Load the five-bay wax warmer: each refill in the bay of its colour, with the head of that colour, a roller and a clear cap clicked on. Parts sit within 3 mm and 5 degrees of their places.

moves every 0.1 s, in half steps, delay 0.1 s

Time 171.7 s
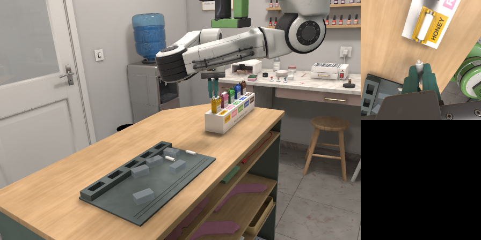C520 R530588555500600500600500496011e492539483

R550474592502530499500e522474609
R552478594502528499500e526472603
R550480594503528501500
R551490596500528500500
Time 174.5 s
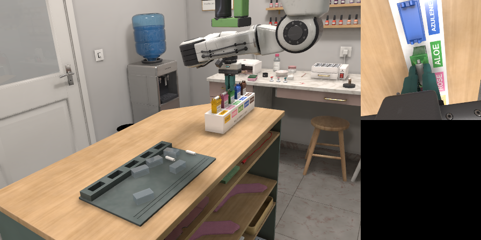C520 R554596601500600501584500446011e510539531

R499504498
R499492498
R500484500
R500482500
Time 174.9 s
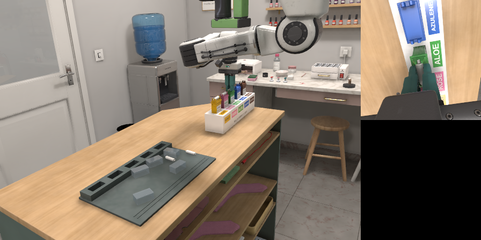C520 R554595601501600500584500446011e510539531

hold
hold
hold
R499506498
R499514498499500503512
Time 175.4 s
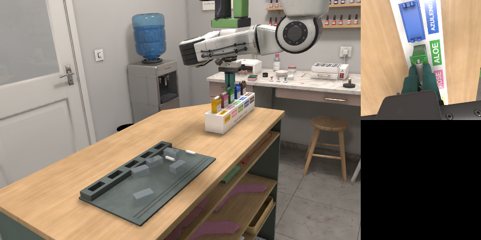C520 R554594601501600500584500446011e510538531

R500512500e501498502
Re501494504
R499498498500500500500
hold
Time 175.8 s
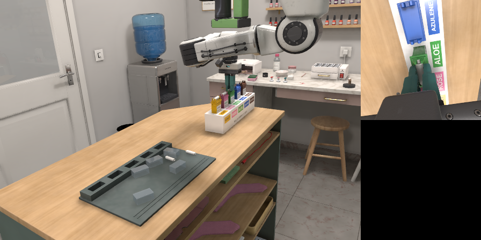C520 R554596601500600500584500446012e510538531

hold
hold
hold
R499484498
R495466491500498500500
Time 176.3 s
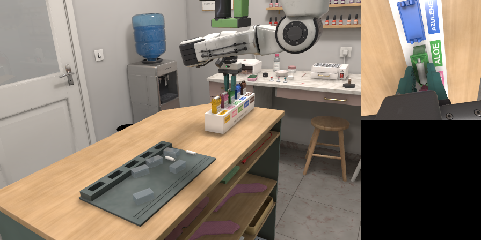C520 R554596601500600500584500446023e510538531

R480454465500488500500
R463454435500478500500e457478442
R450468414500468500500
R448486406498464501500
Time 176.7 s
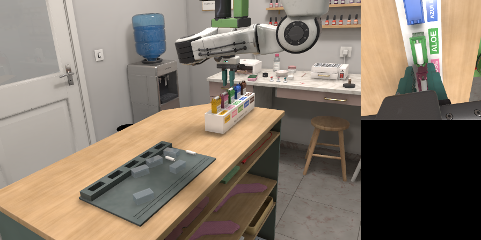C520 R550588594500600500588500453023e505535524

R447500405497462499500
R446508403499460498500e462514394
R444512402500460500500
R444514403498462501500
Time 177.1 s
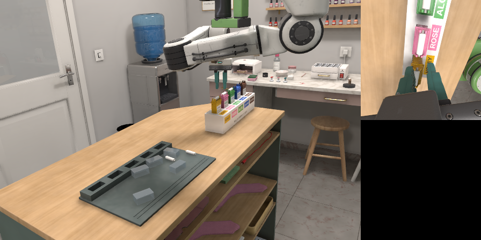C520 R539587574500600500598500479023e496537503

R446514403498462501500
R446514403500462500500e492512381
R446514403500462500500
R447518405499460498500
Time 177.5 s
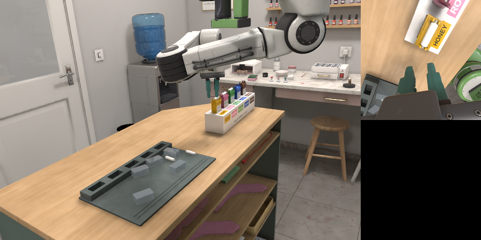C520 R525590550500600501599500511023e492541472

R448522406497460499500
R446526407498462501500
R448532408498462501500e534514385
R449542410500462500500e543516392
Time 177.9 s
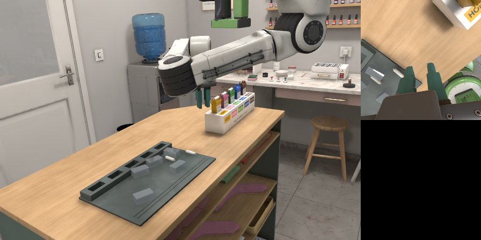C520 R516594533500600500593500536023e496544453

R453554415500462500500
R457564424500462500500
R465578441498462501500
R475586456498464501500
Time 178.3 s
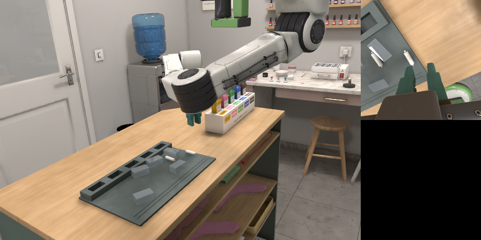C520 R505605515500600501580499561023e506550432

R486572475500472500500
R494548489500482500500
R499524498
hold
